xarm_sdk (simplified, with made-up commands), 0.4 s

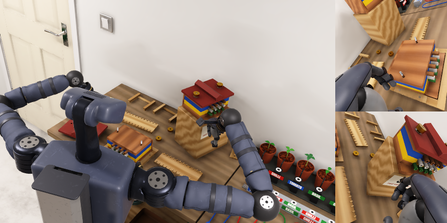R 428 -344 200, 0 0 -100, 92 40 0, 20, tips 16 21 107, 17 67 108, 7 44 74, -10 40 66, -22 39 59. L 477 146 134, -14 -8 -99, -44 90 -1, 40, tips 15 -19 124, 24 -74 125, 6 -76 125, -10 -40 65, -21 -39 59. Base. Camera -672 -394 1153, 78 17 -61, 26 -96 7
right.set_servo_cartesian([427.7, -343.8, 199.7, 179.9, -0.2, 113.5])
right.set_gripper_position(175)
right.move_thumb(16.5, 20.5, 106.5)
right.move_index(17.3, 66.9, 107.5)
right.move_middle(6.5, 43.7, 73.9)
right.move_ring(-9.8, 40.4, 65.6)
right.move_little(-21.8, 38.9, 59.1)
left.set_servo_cartesian([477.1, 146.0, 134.1, -179.3, -9.4, -153.8])
left.set_gripper_position(358)
left.move_thumb(15.2, -19.4, 123.9)
left.move_index(23.6, -73.8, 125.2)
left.move_middle(6.0, -76.0, 125.1)
left.move_ring(-9.7, -40.5, 65.2)
left.move_little(-21.1, -39.1, 59.2)
base.move(0.0, 0.0, 0.0)

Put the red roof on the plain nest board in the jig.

right.set_servo_cartesian([469.3, -409.8, 137.9, 179.9, 0.2, 115.5])
right.set_gripper_position(118)
right.move_thumb(17.6, 26.0, 106.3)
right.move_index(17.6, 65.8, 107.9)
right.move_middle(6.5, 43.7, 74.7)
right.move_ring(-9.8, 40.4, 66.5)
right.move_little(-20.6, 38.9, 59.2)
left.set_servo_cartesian([499.1, 234.2, 96.2, -179.7, -2.4, -180.5])
left.set_gripper_position(384)
left.move_thumb(14.8, -17.5, 124.2)
left.move_index(23.9, -75.4, 125.5)
left.move_middle(6.0, -75.4, 124.9)
left.move_ring(-9.7, -40.5, 65.4)
left.move_little(-20.9, -39.2, 60.2)
